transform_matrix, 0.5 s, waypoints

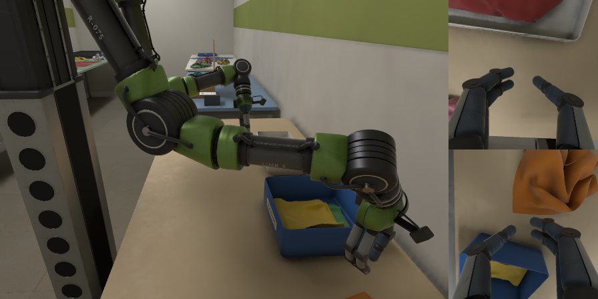R 626 -387 112, 0 0 -100, -89 -46 0, 23, tips 0 -21 146, 12 19 146, -12 20 147. L 470 272 131, 9 0 -100, 0 -100 0, 30, tips 0 24 145, 12 -23 146, -12 -23 146. Base. Camera 333 -788 524, 4 91 -40, 100 -5 0
right matrix: 0.463 -0.886 -0.002 0.626 -0.886 -0.463 0.001 -0.387 -0.002 0.002 -1.000 0.112; gripper: 0.023; thumb: 0.000 -0.021 0.146; index: 0.012 0.019 0.146; middle: -0.012 0.020 0.147
left matrix: 0.996 0.002 0.088 0.470 0.002 -1.000 0.000 0.272 0.088 0.000 -0.996 0.131; gripper: 0.030; thumb: 0.000 0.024 0.145; index: 0.012 -0.023 0.146; middle: -0.012 -0.023 0.146
base: 0.000 0.000 0.000

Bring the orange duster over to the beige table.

right matrix: 0.334 -0.942 0.001 0.629 -0.942 -0.334 -0.006 -0.398 0.006 0.001 -1.000 0.035; middle: -0.012 0.020 0.146
left matrix: 0.996 0.002 0.088 0.470 0.002 -1.000 -0.001 0.272 0.088 0.001 -0.996 0.131; thumb: 0.000 0.025 0.145; index: 0.012 -0.024 0.146; middle: -0.012 -0.024 0.146
